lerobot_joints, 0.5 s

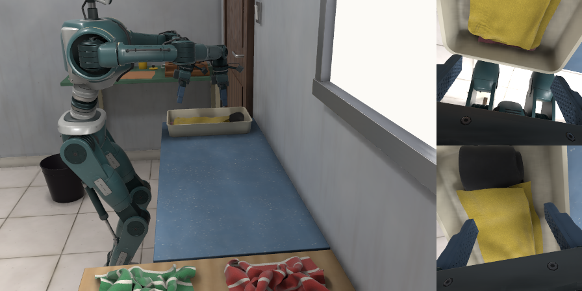R joints 89 -2 -99 60 -90 79 -116, 536 51 934, 9 0 -100, -2 -100 0, 82. L joints 81 30 -87 110 97 -94 79, 345 73 952, -25 0 -97, -2 -100 1, 110. Torso joints 417. Base. Camera 305 -1736 1428, 11 92 -37, 99 -12 -2
{"right_j1.pos": 89.2, "right_j2.pos": -1.7, "right_j3.pos": -99.5, "right_j4.pos": 60.2, "right_j5.pos": -90.5, "right_j6.pos": 79.1, "right_j7.pos": -116.4, "right_grip.pos": 75, "left_j1.pos": 80.9, "left_j2.pos": 29.7, "left_j3.pos": -86.9, "left_j4.pos": 110.0, "left_j5.pos": 96.6, "left_j6.pos": -93.8, "left_j7.pos": 79.3, "left_grip.pos": 100, "t1.pos": 416.7, "forward.pos": 0.0, "left.pos": 0.0, "turn_left.pos": 0.0}

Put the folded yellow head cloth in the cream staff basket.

{"right_j1.pos": 87.8, "right_j2.pos": 5.5, "right_j3.pos": -105.6, "right_j4.pos": 77.2, "right_j5.pos": -102.1, "right_j6.pos": 70.3, "right_j7.pos": -103.0, "right_grip.pos": 33, "left_j1.pos": 80.9, "left_j2.pos": 29.7, "left_j3.pos": -86.9, "left_j4.pos": 110.0, "left_j5.pos": 96.6, "left_j6.pos": -93.8, "left_j7.pos": 79.3, "left_grip.pos": 100, "t1.pos": 416.7, "forward.pos": 0.0, "left.pos": 0.0, "turn_left.pos": 0.0}
